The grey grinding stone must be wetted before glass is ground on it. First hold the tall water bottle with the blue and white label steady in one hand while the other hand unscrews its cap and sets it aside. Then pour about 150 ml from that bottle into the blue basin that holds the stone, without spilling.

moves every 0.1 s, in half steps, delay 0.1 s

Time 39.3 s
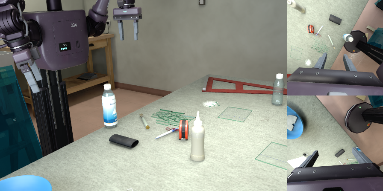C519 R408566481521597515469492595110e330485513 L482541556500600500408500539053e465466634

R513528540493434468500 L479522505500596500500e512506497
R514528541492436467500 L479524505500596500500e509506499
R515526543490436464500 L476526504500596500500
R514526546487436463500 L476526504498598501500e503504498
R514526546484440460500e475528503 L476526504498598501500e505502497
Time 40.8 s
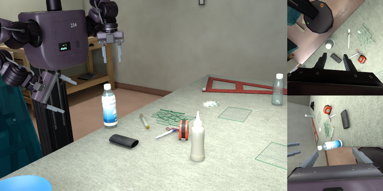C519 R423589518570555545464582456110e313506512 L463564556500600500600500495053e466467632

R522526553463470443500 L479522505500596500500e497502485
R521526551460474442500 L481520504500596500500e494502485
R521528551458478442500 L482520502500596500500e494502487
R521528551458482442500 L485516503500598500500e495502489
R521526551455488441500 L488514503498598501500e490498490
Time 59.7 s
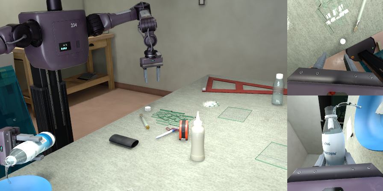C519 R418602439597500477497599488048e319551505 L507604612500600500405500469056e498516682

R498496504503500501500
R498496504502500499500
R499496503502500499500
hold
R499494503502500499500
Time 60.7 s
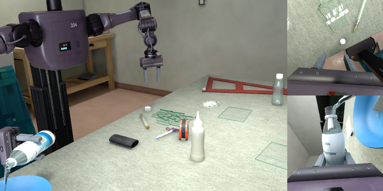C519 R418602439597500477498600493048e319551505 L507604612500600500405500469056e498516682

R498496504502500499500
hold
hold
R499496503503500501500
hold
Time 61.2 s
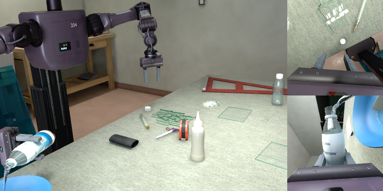C519 R418602439597500477499600494048e319551506 L507604612500600500405500469056e498516682

hold
R499496503502500499500
hold
R499496503502500499500
hold
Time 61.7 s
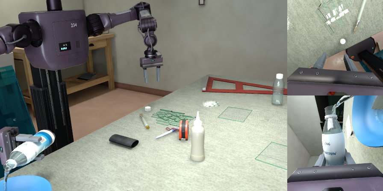C519 R418602439597500477499600496048e319551505 L507604612500600500405500469056e498516682

hold
R501498504502500499500
hold
R499496503503500501500
hold
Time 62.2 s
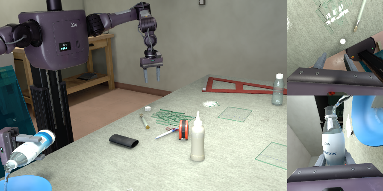C519 R418602439597500477500600498048e319551506 L507604612500600500405500469056e498516682

hold
R498496504502500499500
hold
hold
R499496503502500499500
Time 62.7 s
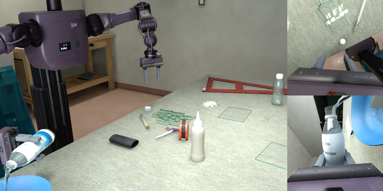C519 R418602439597500477500600499048e319551506 L507604612500600500405500469056e498516682

hold
hold
R499498503503500501500
hold
R501496504498500501500
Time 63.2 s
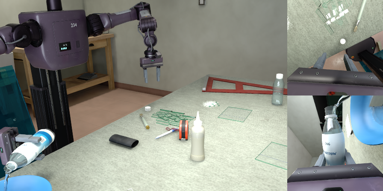C519 R418602439597500478500600502048e319551506 L507604612500600500405500469056e498516682

R501496504487500502500
R499496503475500505500
R499496503462500509500
R499496503454500510500
R499496503446500513500
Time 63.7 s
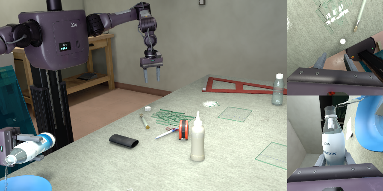C519 R418602439597500477495598479048e319551505 L507604612500600500405500469056e498516682

R498496504446500513500
R498496504467500508500
R499496503489500502500
hold
hold
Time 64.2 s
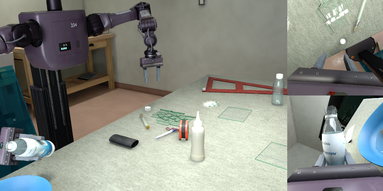C519 R418602439597500477488586450048e319550505 L507604612500600500405500469056e498516682

hold
hold
hold
hold
hold
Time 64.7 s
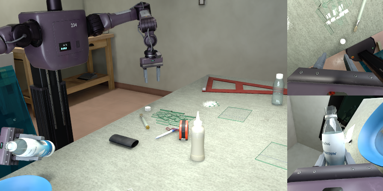C519 R418602439597500477488586450048e319550505 L507604612500600500405500469056e498516682

hold
hold
hold
hold
hold
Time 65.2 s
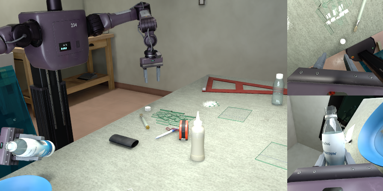C519 R418602439597500477488586450048e319550505 L507604612500600500405500469056e498516682

hold
hold
hold
hold
hold
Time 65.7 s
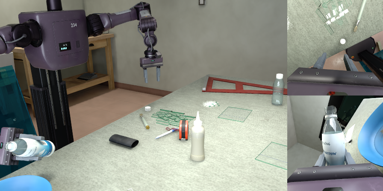C519 R418602439597500477488586450048e319550505 L507604612500600500405500469056e498516682

hold
hold
R508496522489500502500
R516496540479500505500
R520496554470500506500
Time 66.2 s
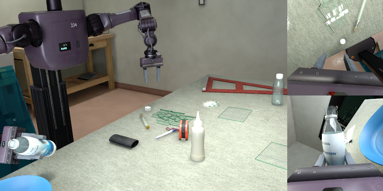C519 R420602443597500477486581443048e319548505 L507604612500600500405500469056e498516682

R523494562467500505500
R525494565468494507500
R525494565468488507500
R526496567467486505500
R528496568467486505500
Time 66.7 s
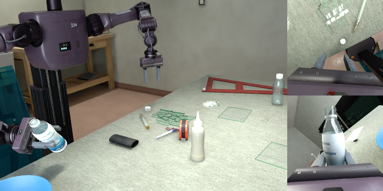C519 R426601458598500482486561422048e318545504 L507604612500600500405500469056e498516682

R528494568469486504500
R526496570468484503500
R527498571468484503500
R528496573470484502500
R529496577468484500500
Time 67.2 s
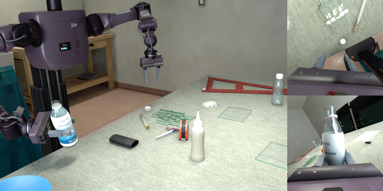C519 R435601479600500498498531405048e318545504 L507604612500600500405500469056e498516682

R531496581468482500500
R532496585470482499500
R532496589472480498500
R536498594476480497500
R536498599483478497500
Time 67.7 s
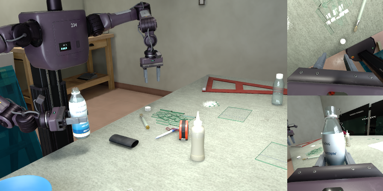C519 R444601502599499515515504401048e319548504 L507604612500600500405500469056e498516682

R539498602492478498500
R539498602497478499500
R536498602500478500500
R536498602501478502500e529536497
R536498602501478502500e535536495
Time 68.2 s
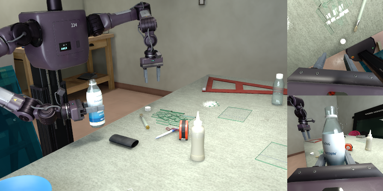C519 R454601528594499533533500406048e323556505 L507604612500600500405500469056e498516682

R536502599500480500500e539544500
R536514594500486500500e540554509
R534528588
R524544566
R514552541
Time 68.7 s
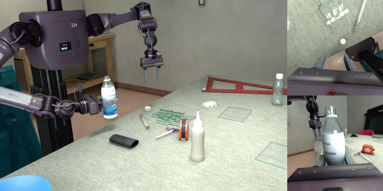C519 R464606553589499545545501411048e333569506 L507604612500600500405500469056e498516682

R506548520
R500538507
R497524499
R497514499
R498506501498500501500
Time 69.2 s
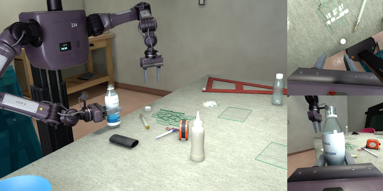C519 R466617557589499545545501411048e338577510 L507604612500600500405500469056e498516682

hold
hold
R497500499500500500540
R497500499500500500540
R497500499500500500540
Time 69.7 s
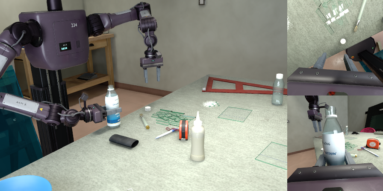C519 R466617557589500545545500411048e338577510 L507604612500600500405500469056e498516682

R497500499500500500540
R498498501500500500540
R498498501500500500533
hold
hold
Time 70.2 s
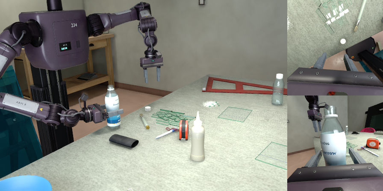C519 R466617557589500545545500411101e338577510 L507604612500600500405500469056e498516682

hold
hold
R496498498
R482498491
R461498483
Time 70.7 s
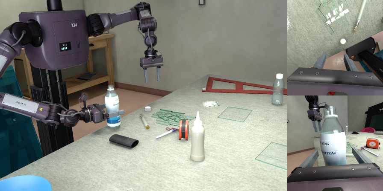C519 R465617557589500545545500411110e338577510 L507604612500600500405500469056e498516682

R439494471
R425490464
R422474464
R427462465
R443458474
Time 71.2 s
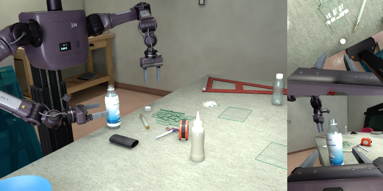C519 R447613548589500545545500411110e326565507 L507604612500600500405500469056e498516682

R459464482
R479478490
R494492499
hold
hold
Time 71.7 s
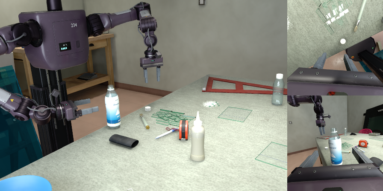C519 R440607544589500545545500411110e321553505 L507604612500600500405500469056e498516682

hold
hold
R497500499
R496502498
hold
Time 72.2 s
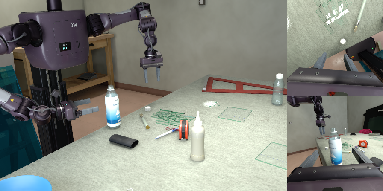C519 R440607544589500545545500411110e321553505 L507604612500600500405500470056e498516682

hold
hold
hold
hold
hold
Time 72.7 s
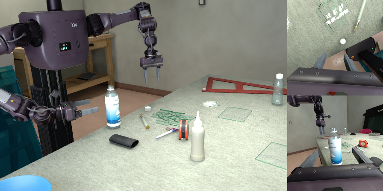C519 R440607544589500545545500411110e321553505 L507604612500600500405500469056e498516682

hold
hold
hold
hold
hold
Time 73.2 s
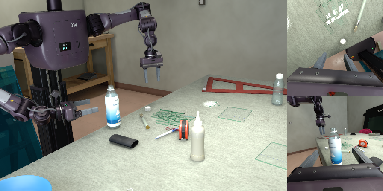C519 R440607544589500545545500411110e321553505 L507604612500600500405500469056e498516682

hold
hold
hold
hold
hold
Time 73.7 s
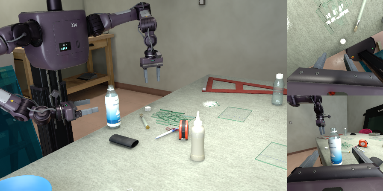C519 R440607544589500545545500411110e321553505 L507604612500600500405500469056e498516682

done
